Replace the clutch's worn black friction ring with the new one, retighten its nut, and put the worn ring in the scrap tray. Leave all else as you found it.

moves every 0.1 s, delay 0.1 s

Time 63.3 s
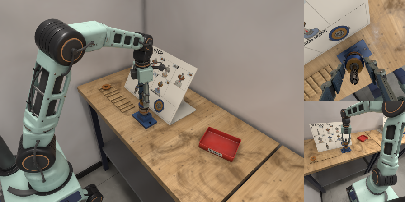C538 R490648445500600500527500404053e444550375

R499500500500555500500
R499500501500555500500
R500500501500556500500
R501500500500555500500
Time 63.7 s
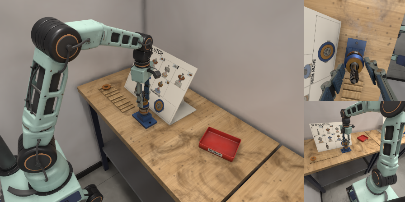C538 R490648445500600500457500410053e441550378

R500500499500555500500
R500500500500555500500
R500500500500554500500
R500500500500555500500
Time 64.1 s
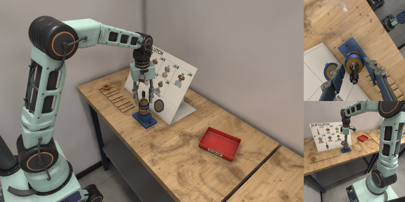C538 R490648445500600500402500482053e438549380

R500500500500555501500
R500500500500555501500
R500500500500555500500
R500499500500556500500
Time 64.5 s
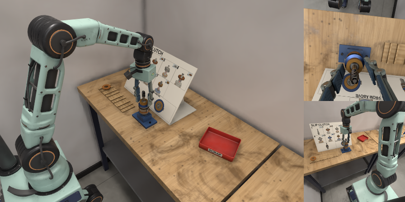C538 R490648445500600500419500559053e436549382

R500499500500556500500
R500500500500555500500
R500500500500555500500
R500500500500555500500
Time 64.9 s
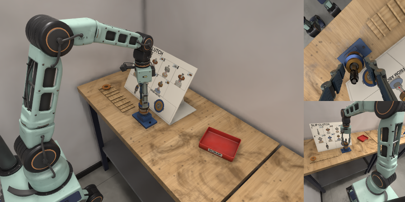C538 R490648445500600500490500600053e434549383

R500500500500555500500
R500500500500554500500
R500500500500554500500
R500500500500554500500
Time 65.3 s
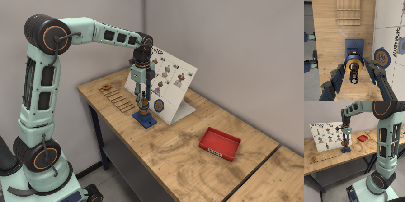C538 R490648445500600500567500575053e432549385

R500500500500555500500
R500500500500555500500
R500500500500555500500
R500500500500554500500
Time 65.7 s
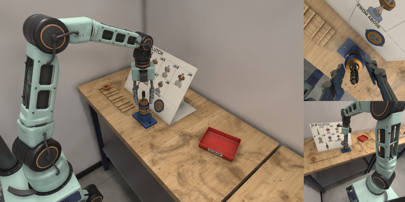C538 R490648445500600500600500502053e430549387

R500500500500552500500
R500500500500532500500
hold
hold
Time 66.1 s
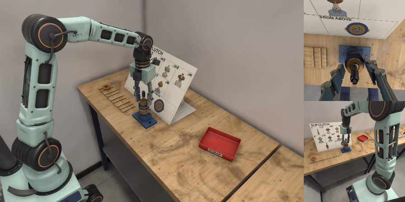C538 R490648445500600500583500445053e428549389

R500500500500500500469
hold
hold
hold
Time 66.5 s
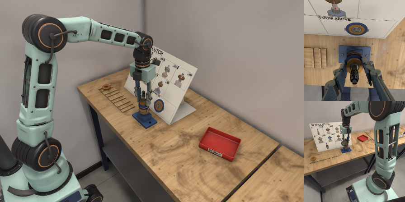C538 R490648445500600500583500445039e428549389

hold
hold
hold
hold
R500500500500477500500
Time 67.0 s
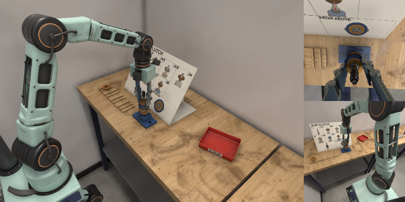C538 R490648445500600500583500445038e428549389

R500500500500454500500
R500500500500446500500
R501500500500444500500
R501501500500445500500
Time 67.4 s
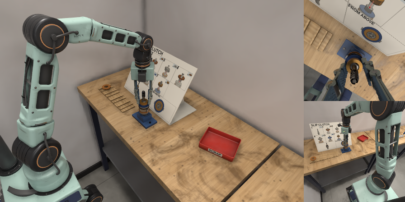C538 R490648445500600500600500506038e430549388

R501501500500445500500
R501501500500445499500
R501501500500445499500
R501501500500444500500
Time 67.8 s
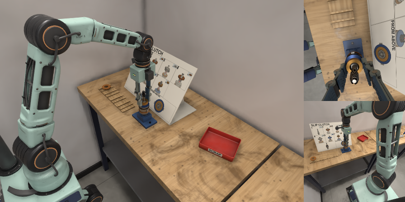C538 R490648445500600500563500578038e432549386

R501501500500445500500
R501500500500445500500
R501500500500444500500
R501500500500445500500
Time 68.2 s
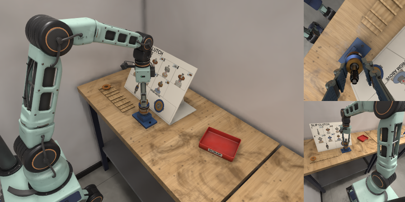C538 R490648445500600500485500599038e434549384

R500501500501445500500
R500501501501446500500
R500501501500445500500
R500500501500445500500
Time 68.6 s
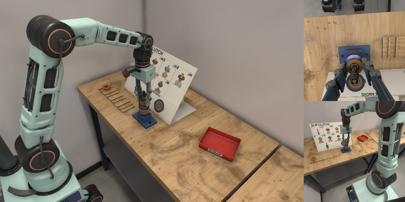C538 R490648445500600500417500556038e436549382

R500500501500444500500
R500500501500444500500
R500500501500446500500e508501493
R500501500501445500500
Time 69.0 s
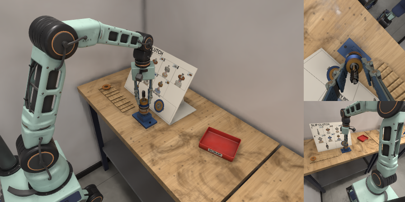C538 R490648445500600500403500476038e438549381

R500501500501445500500
R500500500500444500500
R500500501500445500500
R500500500500445500500
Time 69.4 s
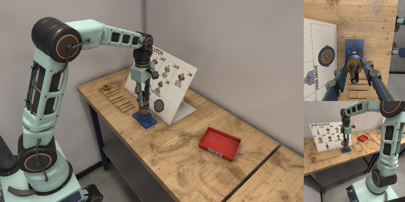C538 R490648445500600500451500413038e441550378

R500501500500444500500
R500501500500445500500
R500501500500446500500
R500501500500445500500
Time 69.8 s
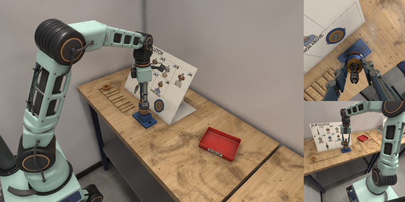C538 R490648445500600500531500405038e444550376

R500501500500448500500
R500501500500469500500
R500501500500488500500
hold
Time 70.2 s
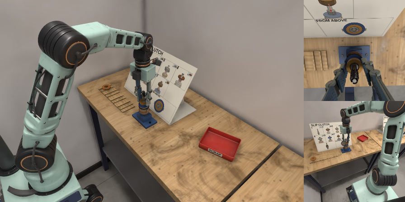C538 R490648445500600500579500439038e446551374

hold
R500501500500500500514
hold
hold
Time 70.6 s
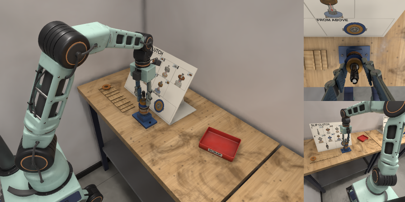C538 R490648445500600500580500440045e447551373

hold
R500500500500504500500
R500499500500523500500
R500499500500544500500
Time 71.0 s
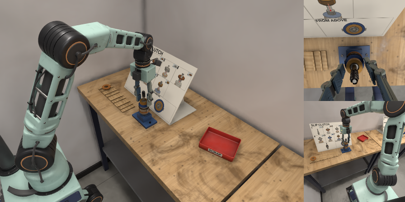C538 R490648445500600500575500434053e446551374

R500500500500553500500
R500500500500556500500
R500500500500556500500
R500500500500555500500
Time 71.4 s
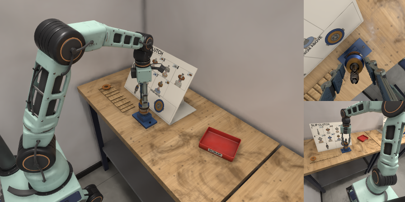C538 R490648445500600500506500400053e443550376

R500500500500554500500
R500500500500555500500
R500500500499555500500
R500500500499555500500
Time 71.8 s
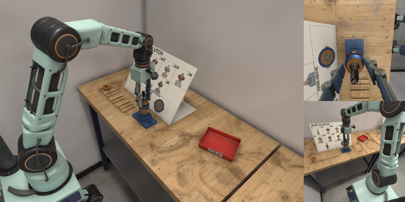C538 R490648445500600501439500421052e440550378

R500500500500555500500
R500500500500555500500
R500500500500555500500
R500500500500554500500
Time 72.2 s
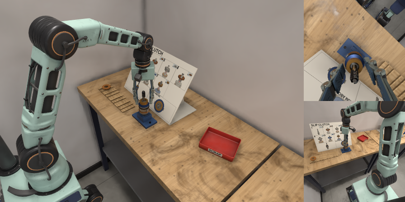C538 R490648445500600500400500502053e438549380

R500499500500555500500
R500500500500555500500
R500500501500556500500
R500500500500555500500
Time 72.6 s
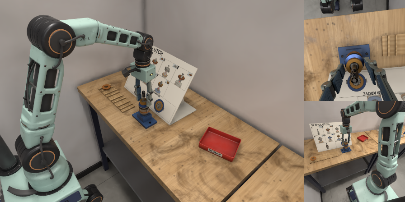C538 R490648445500600500434500575053e436549382

R500500500500555500500
R500500500500554500500
R500500500500555500500
R500500500500555500500
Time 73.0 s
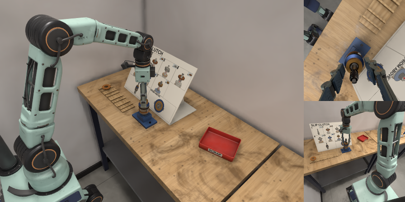C538 R490648445500600500510500600052e434549384

R500500500500556500500
R500500500500554500500
R500500500500555500500
R499501500500556500500
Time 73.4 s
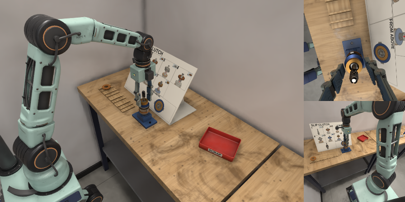C538 R490648445500600500580500559052e432549386

R499501500500554500500
R500500500500555500500
R500500500500555500500
R500500500500551500500
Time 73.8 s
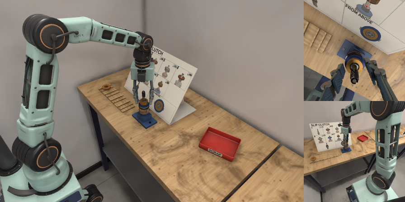C538 R490648445500600500598500481053e430549387

R500500500499532500500
R500500500499512500500
hold
R500500499500499500469
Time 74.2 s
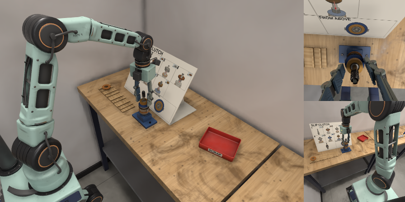C538 R490648445500600500583500444053e429549389

hold
hold
hold
hold
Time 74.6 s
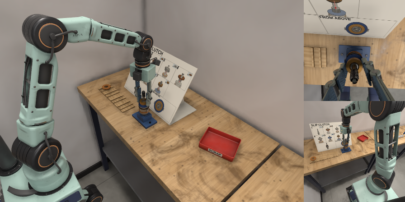C538 R490648445500600500584500445039e429549389

hold
hold
hold
R500500501500477500500
R500500501500454500500
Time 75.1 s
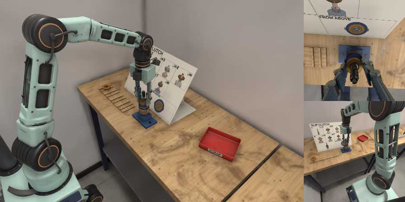C538 R490648445500600500584500445038e429549389

R500500501501446500500
R500500501501445500500
R500500501500445500500
R500500501500446500500
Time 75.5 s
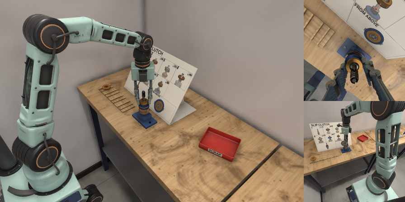C538 R490648445500600500599500517038e430549387

R500500501500445500500
R500499500501445500500
R500499500501444501500
R500500501500444500500
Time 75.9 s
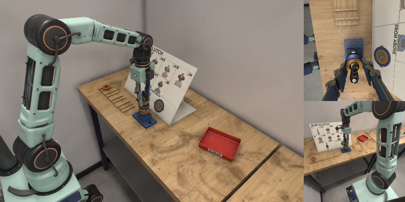C538 R490648445500600500555500584038e432549385

R500500501500444500500
R500500500500444500500
R500500500500445500500
R500499500500445500500
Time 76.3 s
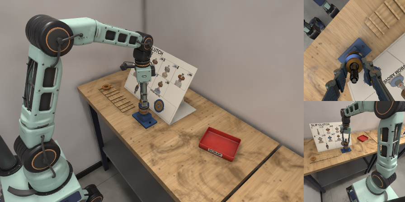C538 R490648445500600500475500597038e434549384

R500500500500445500500
R500500500500445500500
R500499500500445500500
R500499500500446500500
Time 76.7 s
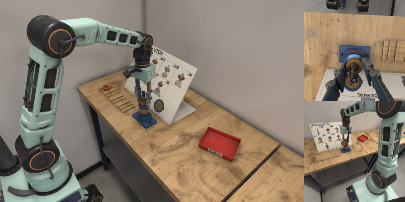C538 R490648445500600500411500546038e436549382

R500499500500445500500
R501499500500445500500
R501499500500446500500
R501499499500444500500
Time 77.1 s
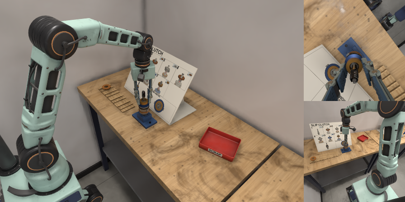C538 R490648445500600500405500468038e438549380

R501499499500445500500e508501493
R501499500500445500500
R501499500500446500500
R501499500500445500500
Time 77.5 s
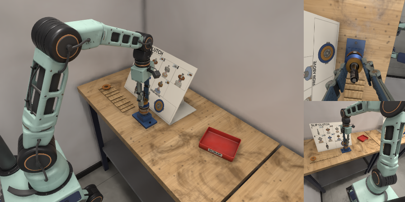C538 R490647445500600500461500408038e441550377

R501499500500445500500
R501499500500446500500
R501499500500445500500
R501499500500448500500
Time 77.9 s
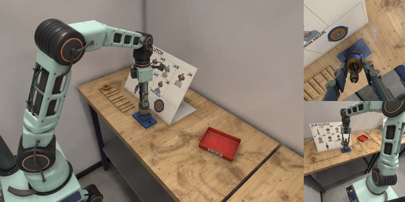C538 R490647445500600500540500409038e444550375

R501499500500468500500
R501499500500488500500
hold
hold
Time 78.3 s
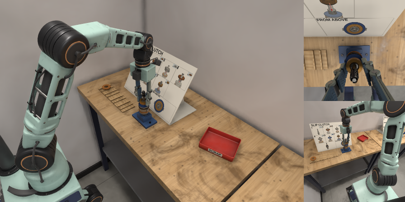C538 R490647445500600500580500440038e446551374

R501499500500501500515
R500499500500501500514
hold
R499499500500500500500
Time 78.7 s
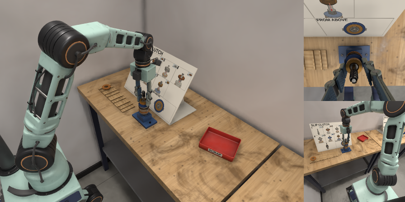C538 R490647445500600500579500439046e446551374

R500500500500504500500
R500501500500523500500
R500501500500543500500
R500500500500553500500
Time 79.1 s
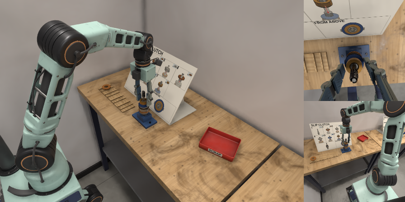C538 R490647445500600500570500428053e445551374

R500500500500556500500
R499500500500554500500
R499500500500555500500
R500499501500554500500
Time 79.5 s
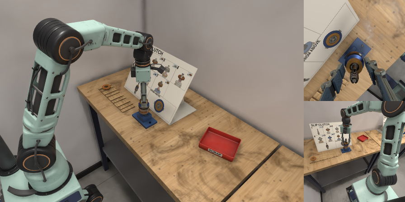C538 R490647445500600500496500400053e442550376

R500500501499555500500
R500500500499555500500
R500500500500555500500
R500500499500555500500
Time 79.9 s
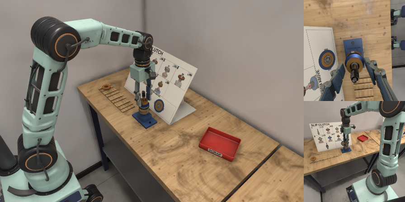C538 R490647445500600500424500435053e440549379

R500500500500554500500
R501500500500555500500
R500500500500554500500
R500500500500554500500
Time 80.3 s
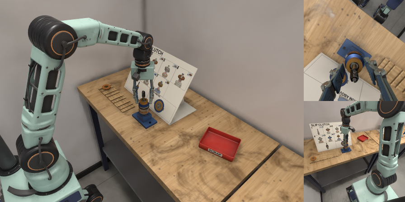C538 R490647445500600500401500513053e437549381

R500500500500555500500
R500500500500556500500
R500500500500555500500
R500500501500555500500
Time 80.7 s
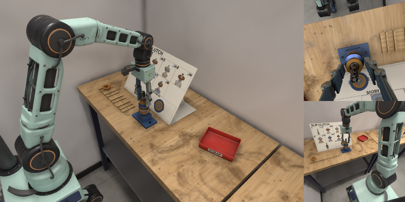C538 R490647445500600500442500581053e435549383

R500500500500555500500
R500501500500554500500
R500500500500556500500
R500500500500554500500
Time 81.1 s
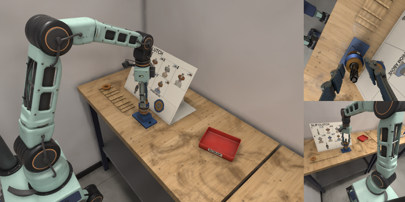C538 R490647445500600500521500598053e433549384

R500500500500555500500
R499500500500555500500
R499500500500555500500
R500500500500556500500
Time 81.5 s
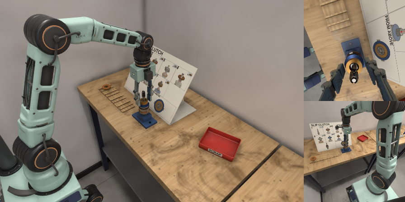C538 R490647445500600500580500560053e431549386

R501500500500555500500
R501500500500555500500
R500500500500552500500
R500500500500532500500
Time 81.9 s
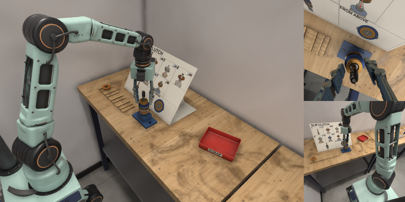C538 R490647445500600500596500471053e429549388

R500501500499512500500
hold
R500500500500500500469
hold
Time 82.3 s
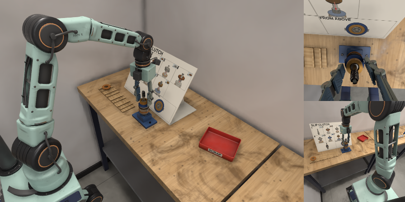C538 R490648445500600500583500445053e429549389

hold
hold
hold
hold
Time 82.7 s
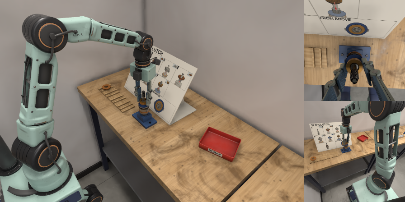C538 R490647445500600500583500445039e429549389

hold
hold
R500500500500477500500
R500500500500454500500
R500500500500445500500
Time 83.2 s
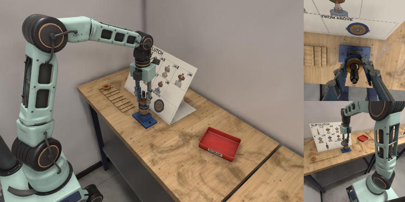C538 R490647445500600500590500456038e429549389

R500500500500445500500
R501500500500444500500
R501500500500445500500
R501500500500444500500
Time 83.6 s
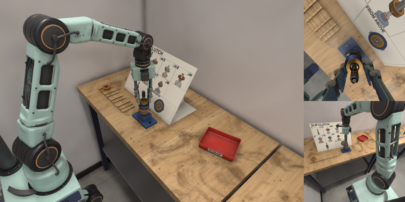C538 R490647445500600500593500536038e431549387

R501500500500446500500
R501500500500446500500
R501500500500445500500
R501500500500444500500
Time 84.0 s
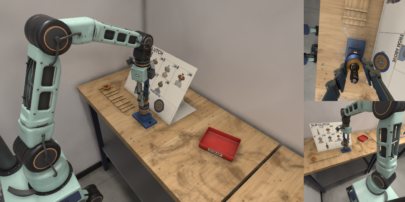C538 R490647445500600500537501593038e433549385

R501500500500445500500
R501500501500444500500
R501500501500444500500
R501500501501446500500
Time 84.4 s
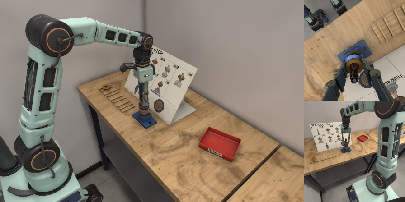C538 R490647445500600500455500589038e435549383

R501500501501444500500
R501500501500446500500
R500500501500445500500
R500500501500444500500
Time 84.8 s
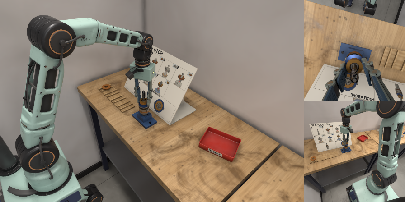C538 R490647445500600500404500529039e437549381

R500500501500444500500
R500500500500445500500
R500500500501446500500
R500499500500445500500e508501492
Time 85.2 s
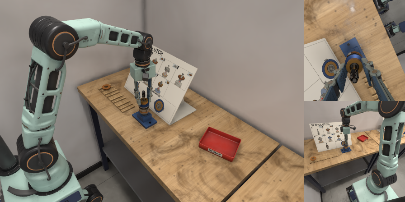C538 R490647445500600500415500448039e439549380

R500499501500445500500
R500499500500446500500
R500499500500445500500
R500499500500444500500
